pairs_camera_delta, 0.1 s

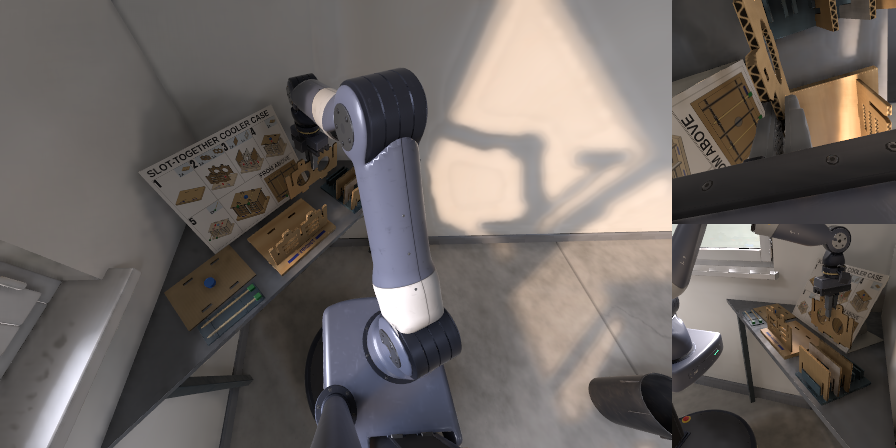R -75 -192 736, 0 54 84, 72 58 -37, 6. Base. Camera 1486, 0 -54 -84

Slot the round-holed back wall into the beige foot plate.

position x=-33 y=+36 z=-13 rotation rx=-0.1 ry=-0.2 rz=+0.1 grip=-6 | base forward=+0 left=+0 turn_left=+0.0
